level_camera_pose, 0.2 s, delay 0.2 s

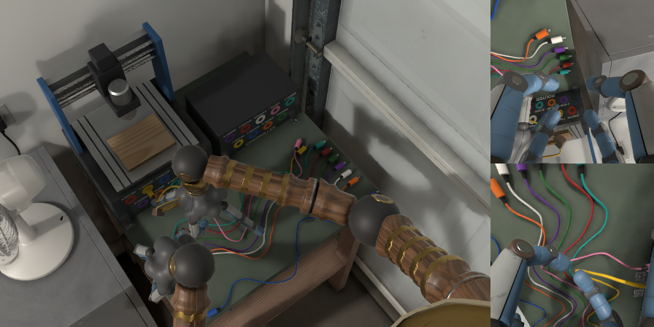R -141 1406 647, 5 100 -2, 32 0 95, 14, tips 0 -17 163, 146 0 158, 0 16 162, -145 0 159. L -221 1291 482, -33 88 34, -40 20 -90, 62, tips 0 41 179, 40 0 179, 0 -41 178, -41 0 179. Base. Camera 2301, -3 87 50, 100 3 0
R465851412505600498532500595014t500500500i500500500m500500500r500500500 L445823370467588534460520410062t500500500i500500500m500500500r500500500 B500500500

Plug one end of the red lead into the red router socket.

R464861412497600501531500595014i517499480r499500499 Li501500500
